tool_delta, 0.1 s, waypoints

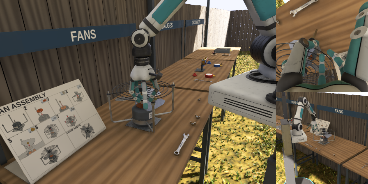R 9 309 746, 1 100 0, -96 1 28, 34, tips 0 -27 148, 113 -37 129, 14 19 146, -14 20 146, -113 -36 129. Base. Camera 526, -2 35 94, 100 6 0

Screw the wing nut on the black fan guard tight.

R477501500499501512497t500506497i500500500m500500500r500500500l501500500 B501500500
